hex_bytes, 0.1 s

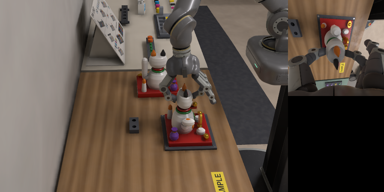R 145 748 1141, 12 99 0, 99 -12 4, 50, tips 0 -40 164, 30 94 176, 0 34 161, -30 95 177. Base. Camera 904, 0 54 84, 100 0 0

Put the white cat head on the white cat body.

800800800800800800C4A800800800800800800800808810800800800800800800
